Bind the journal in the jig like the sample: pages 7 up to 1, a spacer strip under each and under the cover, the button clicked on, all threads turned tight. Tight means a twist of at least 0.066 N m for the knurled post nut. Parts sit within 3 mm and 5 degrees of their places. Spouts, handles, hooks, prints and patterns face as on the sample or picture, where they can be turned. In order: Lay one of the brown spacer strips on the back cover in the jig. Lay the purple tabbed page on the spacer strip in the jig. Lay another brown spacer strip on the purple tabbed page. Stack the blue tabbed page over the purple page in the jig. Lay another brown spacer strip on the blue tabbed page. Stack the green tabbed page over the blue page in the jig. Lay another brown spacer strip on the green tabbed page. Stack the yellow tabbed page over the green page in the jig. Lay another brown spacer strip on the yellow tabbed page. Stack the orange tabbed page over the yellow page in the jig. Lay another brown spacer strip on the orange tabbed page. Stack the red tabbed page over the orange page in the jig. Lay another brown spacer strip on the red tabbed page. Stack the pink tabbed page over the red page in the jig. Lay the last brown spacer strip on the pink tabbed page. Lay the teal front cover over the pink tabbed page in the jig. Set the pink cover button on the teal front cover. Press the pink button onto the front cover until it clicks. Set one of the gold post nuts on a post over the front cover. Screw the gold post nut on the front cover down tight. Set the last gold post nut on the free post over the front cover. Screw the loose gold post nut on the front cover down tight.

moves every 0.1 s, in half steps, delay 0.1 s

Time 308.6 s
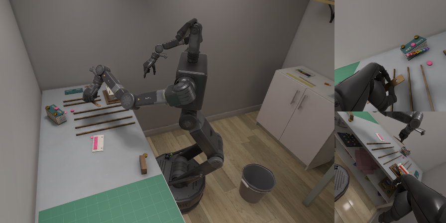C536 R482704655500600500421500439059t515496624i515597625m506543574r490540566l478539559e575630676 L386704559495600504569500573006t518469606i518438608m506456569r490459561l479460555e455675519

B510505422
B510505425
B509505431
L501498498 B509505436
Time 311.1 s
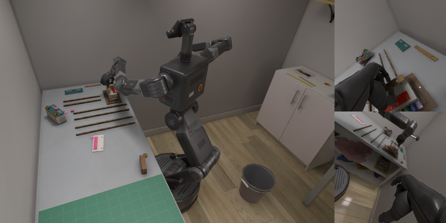C536 R525704668500600500402500478059t515496624i515597625m506543574r490540566l478539559e616630651 L397717623497600506593500537006t518469606i518438608m506456569r490459561l479460555e442675552

hold
hold
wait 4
L500498496
L501498494
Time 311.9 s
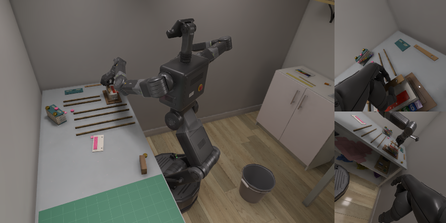C536 R525704668500600500402500478059t515496624i515597625m506543574r490540566l478539559e616630651 L397718623497600506593500537006t518469606i518438608m506456569r490459561l479460555e441674552

hold
hold
hold
L499496497502500501500
L497496496504500502500e493498497
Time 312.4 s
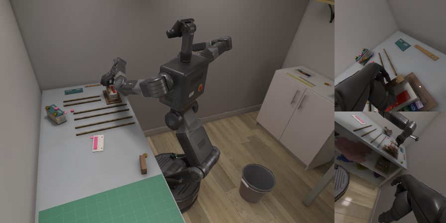C536 R525704668500600500402500478059t515496624i515597625m506543574r490540566l478539559e616630651 L397718623497600507593500537006t518469606i518438608m506456569r490459561l479460555e441675551

L497498496504498502500e494496495
hold
hold
hold
hold
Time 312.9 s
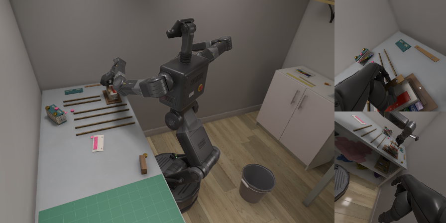C536 R525704668500600500402500478059t515496624i515597625m506543574r490540566l478539559e616630651 L397718623496600508593500538006t518469606i518438608m506456569r490459561l479460555e440674551

L501498498
L500498500
L499498502e496488503
Le493486501
L498502499
L499506497
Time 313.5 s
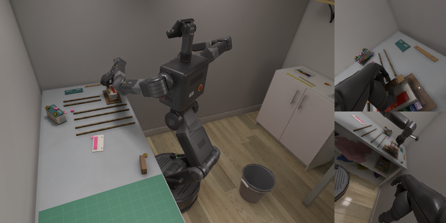C536 R525704668500600500402500478059t515496624i515597625m506543574r490540566l478539559e616630651 L397718623496600508593500538006t518469606i518438608m506456569r490459561l479460555e439673551

L499508497
L497508496
L497506496
L501504498
